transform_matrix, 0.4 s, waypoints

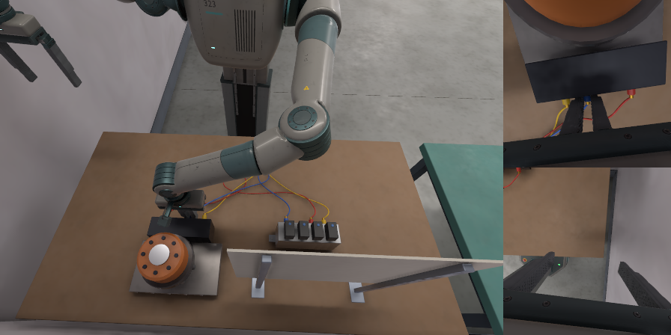R 372 -474 369, 0 0 -100, 0 -100 0, 128. L 606 -68 50, 1 0 -100, 11 -99 0, 14. Base. Camera 846 167 817, -52 -8 -85, -16 99 1
right matrix: 1.000 -0.001 -0.002 0.372 -0.001 -1.000 0.002 -0.474 -0.002 -0.002 -1.000 0.369; gripper: 0.128
left matrix: 0.994 0.105 0.006 0.606 0.105 -0.994 0.000 -0.068 0.006 0.001 -1.000 0.050; gripper: 0.014
base: 0.000 0.000 0.000

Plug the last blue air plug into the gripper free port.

right matrix: 1.000 -0.001 -0.001 0.372 -0.001 -1.000 0.001 -0.474 -0.001 -0.001 -1.000 0.369
left matrix: 0.994 0.105 -0.002 0.603 0.105 -0.994 0.006 -0.068 -0.002 -0.006 -1.000 0.050; gripper: 0.028
